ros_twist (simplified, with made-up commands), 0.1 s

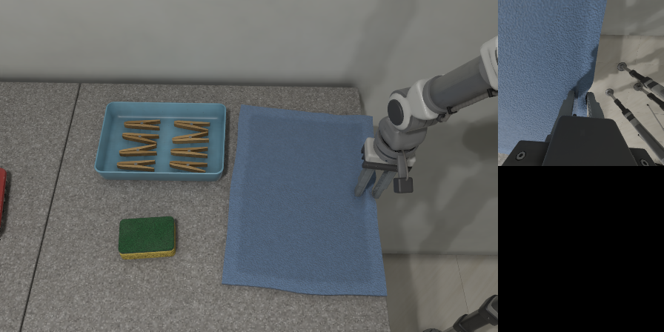R 135 -445 14, 6 -7 -100, -66 74 -9, 23. Camera 669 -232 884, -39 -39 -83, -71 70 1

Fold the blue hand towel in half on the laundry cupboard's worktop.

twist: {linear: {x: 0.017, y: -0.022, z: -0.006}, angular: {x: 0.06, y: 0.07, z: -0.04}}
gripper: {position: 0.014}
